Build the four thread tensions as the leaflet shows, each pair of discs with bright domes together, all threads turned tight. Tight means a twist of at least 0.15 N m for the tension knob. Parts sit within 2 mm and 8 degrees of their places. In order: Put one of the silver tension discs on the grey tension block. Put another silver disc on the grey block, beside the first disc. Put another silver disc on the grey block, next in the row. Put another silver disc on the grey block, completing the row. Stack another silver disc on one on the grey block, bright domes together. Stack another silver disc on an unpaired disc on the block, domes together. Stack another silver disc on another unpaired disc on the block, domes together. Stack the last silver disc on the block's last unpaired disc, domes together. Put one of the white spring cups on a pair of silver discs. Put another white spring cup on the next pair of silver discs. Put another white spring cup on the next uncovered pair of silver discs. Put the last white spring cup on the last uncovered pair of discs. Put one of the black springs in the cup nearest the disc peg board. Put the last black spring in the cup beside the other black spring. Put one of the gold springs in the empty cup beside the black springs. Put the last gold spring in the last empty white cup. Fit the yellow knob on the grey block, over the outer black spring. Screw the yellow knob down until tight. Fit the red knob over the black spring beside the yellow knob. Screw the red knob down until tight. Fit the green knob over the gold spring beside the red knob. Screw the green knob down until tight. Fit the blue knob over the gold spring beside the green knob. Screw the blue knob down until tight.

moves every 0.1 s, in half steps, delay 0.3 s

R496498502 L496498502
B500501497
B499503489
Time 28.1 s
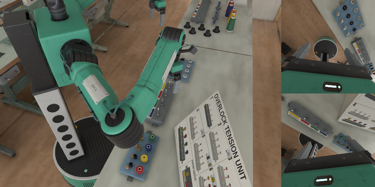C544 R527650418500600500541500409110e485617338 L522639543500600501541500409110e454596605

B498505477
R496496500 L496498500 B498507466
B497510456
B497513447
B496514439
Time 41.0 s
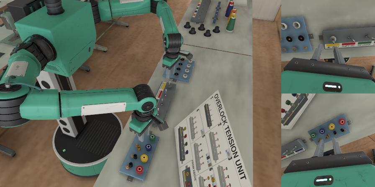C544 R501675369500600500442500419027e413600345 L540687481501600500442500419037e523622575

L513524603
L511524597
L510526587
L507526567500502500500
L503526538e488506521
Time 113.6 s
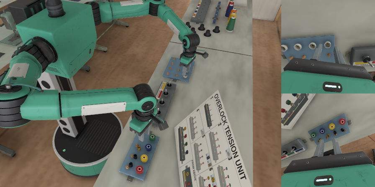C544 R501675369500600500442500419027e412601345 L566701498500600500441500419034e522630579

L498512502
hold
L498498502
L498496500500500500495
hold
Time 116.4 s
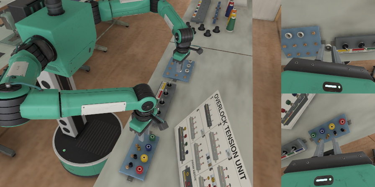C544 R501675369500600500442500419027e413600345 L550685482500600500441500419022e524622570

L475516480
L490518493
L498512500
hold
hold
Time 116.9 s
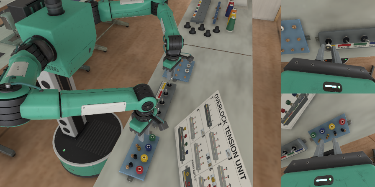C544 R501675369500600500442500419027e413600345 L539688471500600500441500419022e525624563

hold
hold
L498498504
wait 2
L500498504
hold
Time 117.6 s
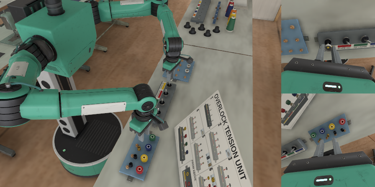C544 R501675369500600500442500419027e413600345 L539689471500600500441500419022e525624563

hold
L498504502
L496510502
L496512502
L498510502
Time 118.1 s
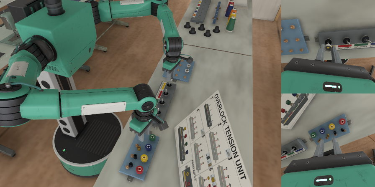C544 R501675369500600500442500419027e413600345 L539689472500600500441500419022e525625563

L500508502
L500508502
L498514502
L498520502
L498524502
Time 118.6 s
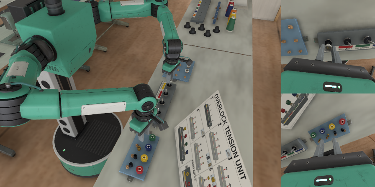C544 R501675369500600500442500419027e413600345 L539692472500600500441500419022e525626563

L498524502
L498518502
L500510500
L498504500
L498500502
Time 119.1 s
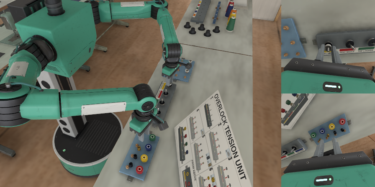C544 R501675369500600500442500419027e413600345 L539698472500600500441500419022e525629562

hold
hold
L498498502500500500512
hold
hold
hold
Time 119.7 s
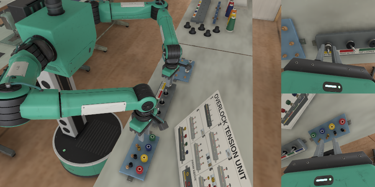C544 R501675369500600500442500419027e413600345 L539699472500600500441500419023e525630562

L498496502
L498476502
L500454502
L504444504
L507446513e497470510
Re506502502 L526462534
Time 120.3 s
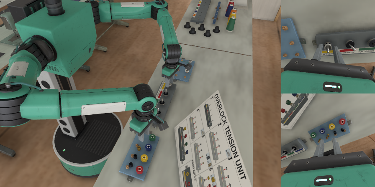C544 R501675369500600500442500419027e413600345 L538696471500600500441500419034e525627563

L544482557
L555502570
L559520576
L561520577
L561522577
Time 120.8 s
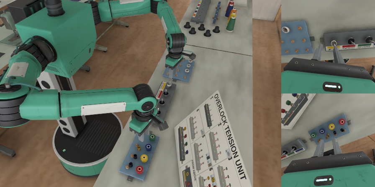C544 R501675369500600500442500419027e413600345 L546687480500600500441500419034e524623571

L559522576
L559522574
L553522568
L544524557
L529526538
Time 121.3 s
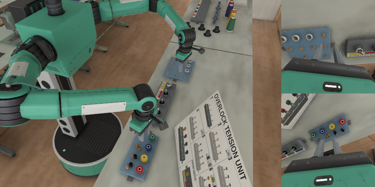C544 R501675369500600500442500419027e413600345 L562693500500600500441500419034e521627584

L515524519
L505514508
hold
hold
hold
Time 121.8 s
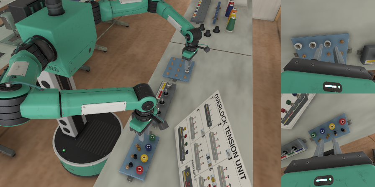C544 R501675369500600500442500419027e413600345 L571700511500600500441500419034e519630587

hold
hold
L496498498
hold
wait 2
L498512502
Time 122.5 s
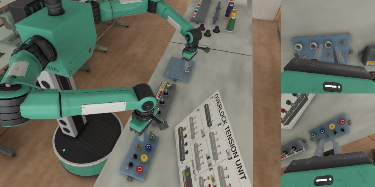C544 R501675369500600500442500419027e413600345 L571700511500600500441500419034e519630587

L498526502
L498528502
L498522502
L498512502
hold
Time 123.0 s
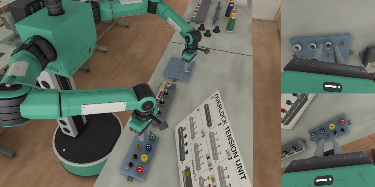C544 R501675369500600500442500419027e413600345 L571704511500600500441500419034e519632587

hold
L498498500500500500495
hold
hold
L498498502498500500495
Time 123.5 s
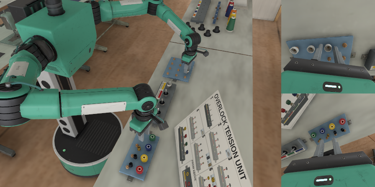C544 R501675369500600500442500419027e413600345 L571706511500600500441500419033e519632587

hold
L498498502500500498495
hold
L500498500500500500495
hold
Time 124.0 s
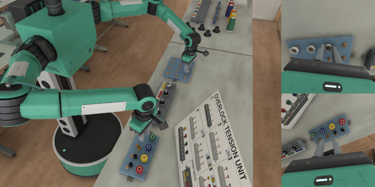C544 R501675369500600500442500419027e413600345 L571706511500600500441500419022e519633587

L498498502500500500495
L498498502500500500504
hold
hold
L498474500
L496446498
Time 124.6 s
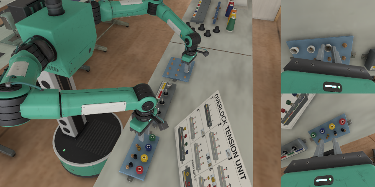C544 R501675369500600500442500419027e413600345 L571706511500600500441500419022e519633587

L487420485
L476412468e505460484
L462426447
L447452428
L442478418
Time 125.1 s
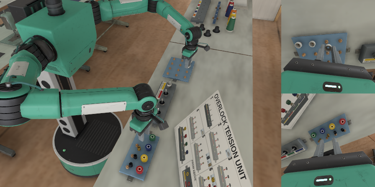C544 R501675369500600500442500419027e413600345 L569692508500600499441500419022e520626587

L440490414
L436498413
L436498413e515496429
L436498413
L438498413
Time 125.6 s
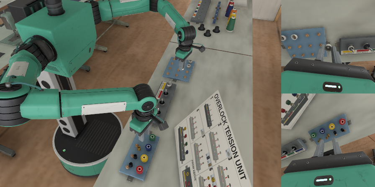C544 R501675369500600500442500419027e413600345 L554685486500600500441500419022e523623574

L438500415
L442500418
L451502430
L460506447
L476514470
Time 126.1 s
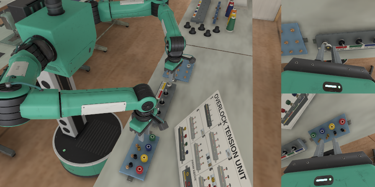C544 R501675369500600500442500419027e413600345 L538685462500600500441500419022e526623554

L489520489
L496514502
hold
L500498502
hold
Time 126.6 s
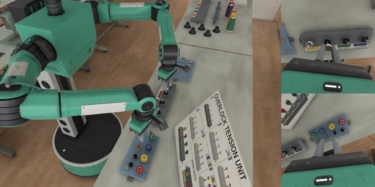C544 R501675369500600500442500419027e413600345 L532689454500600500441500419022e526625547

hold
L500502504
L500506506
L500508506
L500508504
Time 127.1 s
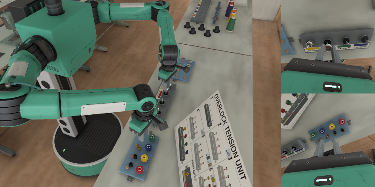C544 R501675369500600500442500419027e413600345 L532690454500600500441500419022e526625547

L498508502
L498508502
L498514502
L500522502
L500524502
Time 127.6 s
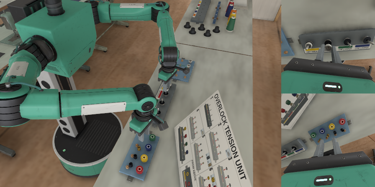C544 R501675369500600500442500419027e413600345 L532692455500600500441500419022e526627547

L498524502
L498518502e500502494
L500512502e498500494
Le500504496
hold
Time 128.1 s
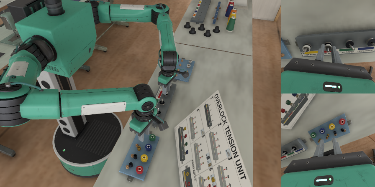C544 R501675369500600500442500419027e413600345 L532699455500600500441500419022e526629546

hold
hold
L498500502500500500512
hold
hold
